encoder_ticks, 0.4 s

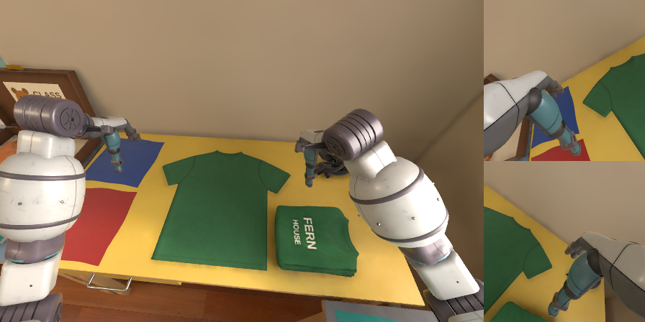R joints 46 34 -21 128 24 -98 35, 636 -204 929, 0 0 -100, 100 0 0, 119, tips 21 -14 152, 30 130 154, 6 130 155. L joints 42 30 6 118 30 -97 9, 674 379 948, 0 0 -100, -100 0 0, 119, tips 21 14 152, 30 -130 154, 6 -130 154. Torso joints 466. Base. Head 0 48. Camera 204 -2 1423, 67 0 -74, 0 -100 0
2572,2434,1813,3502,2326,931,2451,119,21,-14,152,30,130,154,6,130,155,2525,2387,2114,3389,2392,939,2149,119,21,14,152,30,-130,154,6,-130,154,466,0,0,2048,2049,2594

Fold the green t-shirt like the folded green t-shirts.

2572,2433,1812,3503,2324,930,2451,119,21,-14,152,30,130,154,6,130,155,2524,2387,2117,3389,2393,941,2149,119,21,14,152,30,-130,154,6,-130,154,466,-42,57,2028,2051,2594
